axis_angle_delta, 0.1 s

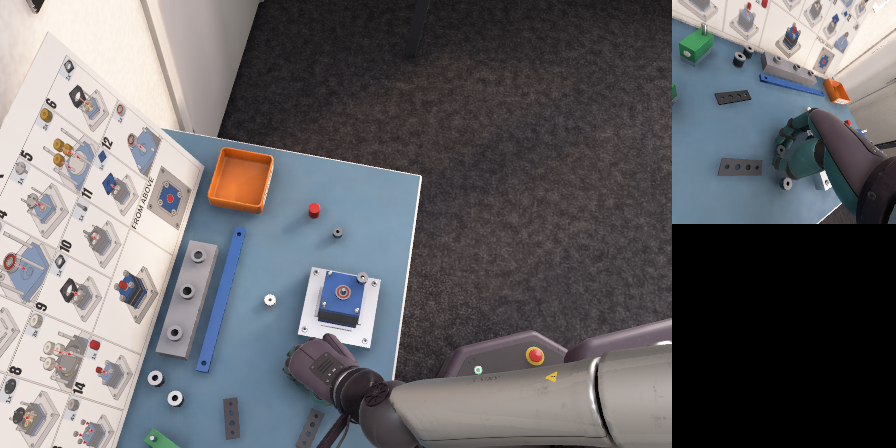R 530 -142 18, 0 0 -100, 50 -87 0, 18, tips 15 31 125, 24 63 126, 7 63 126, -10 40 66, -22 39 60. Base. Camera 584 14 925, -15 -40 -91, -97 24 6

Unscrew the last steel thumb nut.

position: 0.0 0.0 0.5; gripper: 1.8; thumb: 0.0 0.0 0.0; index: 0.0 0.0 0.0; middle: 0.0 0.0 0.0; ring: 0.0 0.0 0.0; little: 0.0 0.0 -0.1
base: 0.0 0.0 0.0
